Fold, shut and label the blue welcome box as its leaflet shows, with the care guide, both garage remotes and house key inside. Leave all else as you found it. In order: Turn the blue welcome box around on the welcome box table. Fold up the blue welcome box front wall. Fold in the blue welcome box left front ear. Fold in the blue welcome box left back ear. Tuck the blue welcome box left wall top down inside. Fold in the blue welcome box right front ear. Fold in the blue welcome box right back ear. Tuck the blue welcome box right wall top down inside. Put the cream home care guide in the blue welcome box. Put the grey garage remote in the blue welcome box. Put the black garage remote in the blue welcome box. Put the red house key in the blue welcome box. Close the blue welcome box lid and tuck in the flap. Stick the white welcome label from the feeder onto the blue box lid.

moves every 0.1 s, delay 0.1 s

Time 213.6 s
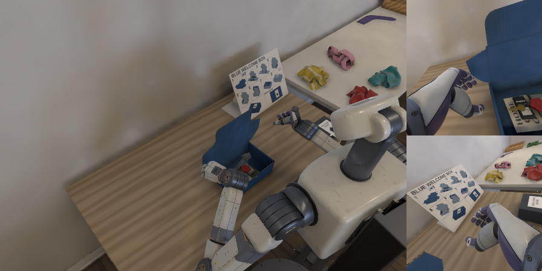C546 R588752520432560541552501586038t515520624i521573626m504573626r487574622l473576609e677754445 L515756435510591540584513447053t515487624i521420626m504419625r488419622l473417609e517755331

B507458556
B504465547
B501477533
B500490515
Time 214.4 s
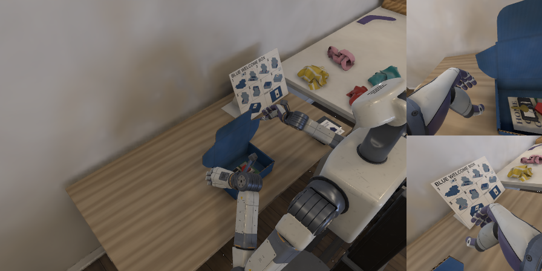C546 R575752525425560528536501593038t515520624i521573626m504573626r487574622l473576609e676754464 L517756430503591541592514463053t515487624i521420626m504419625r488419622l473417609e534755327

hold
hold
hold
L479498499508492497500t500496500i500503500m500504500r500504500l500503500
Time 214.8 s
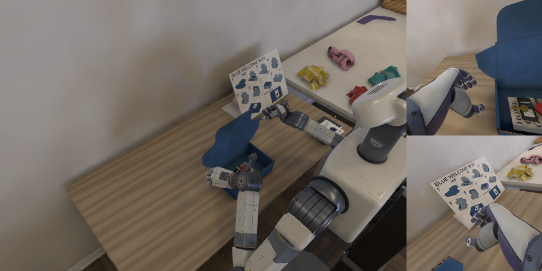C546 R575752526425560528536501593038t515520624i521573626m504573626r487574622l473576609e676754465 L518755430503591541592514463053t515487624i521420626m504419625r488419622l473417609e534755328

L460496499515483494500t500495500i500505500m500505500r500505500l500505500
L452496502519479493500t500495500i500505500m500505500r500505499
L453496507519479493500t500496500i500505500m500504500r500504499l500504500
L455498516519479494500i500502500m500501500e514512523
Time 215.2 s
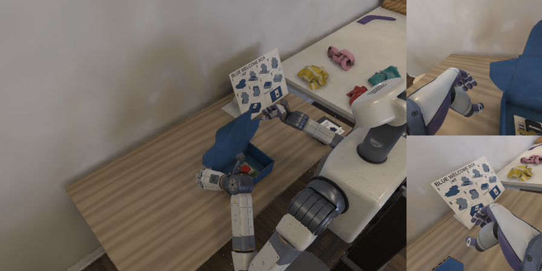C546 R575752525425560528536501593038t515520624i521573626m504573626r487574622l473576609e676754465 L502753431499581559599511487044t515483624i521424626m504424625r488424622l473422609e540758328

L459499524517480494500t501490498i500505499m500503499
L463500530516482494500t500497500i500502500m500501500
L468500532515484495500t500493499i500505499m500503499
L481500521509489497500t499504501i500498501m500500501
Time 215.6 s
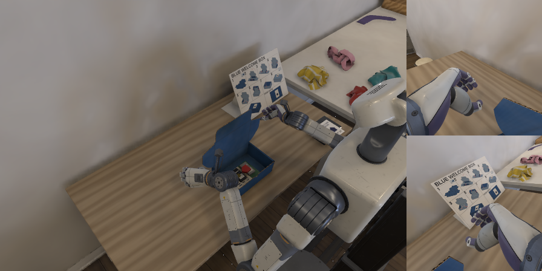C546 R575752526425560528536501593038t515520624i521573626m504573626r487574622l473576609e676754465 L485753442488565575599501515034t515476624i521428625m504427625r488426621l473424609e544762344

L493499509504495499500i500498500
L499499501m500499500
Lt500502500
hold
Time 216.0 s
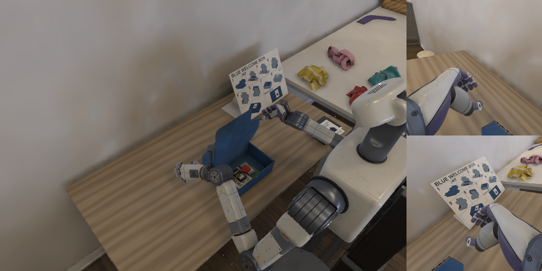C546 R575752526425560528536501593038t515520624i521573626m504573626r487574622l473576609e676754465 L481752446483561578597498522038t515479625i521427625m504427625r488426621l473424609e545763348

hold
R496500499 L502500503
R492500497 L504500505
R489500496 L504500506
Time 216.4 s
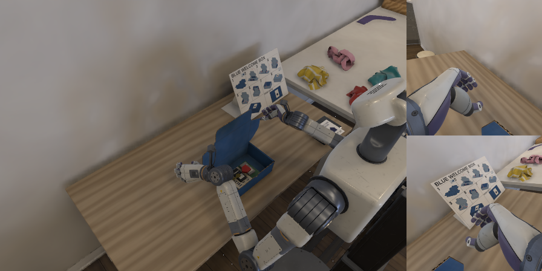C546 R574752525425560528536501593038t515520624i521573626m504573626r487574622l473576609e674755465 L482752447483561578597498522038t515480624i521427625m504427625r488426621l473424609e546763349

R490501497 L504500506e499500503
R490501497 L504500506
R490500496 L505500506500500501500
R490500493 L507500506
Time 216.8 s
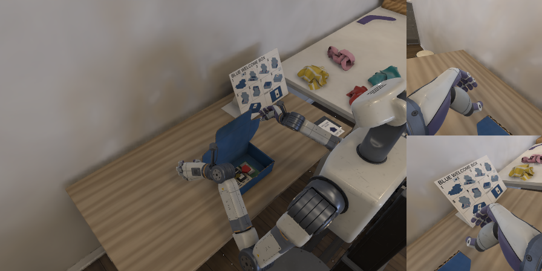C546 R570752524425560528536501593038t515520624i521573626m504573626r487574622l473576609e670756464 L484752449483561578597499522038t515480624i521427625m504426625r488426621l473424609e546763350

R492500491 L509500506
R496500490 L510500502
R500500489 L511500498
R503500485e505501496 L514500495
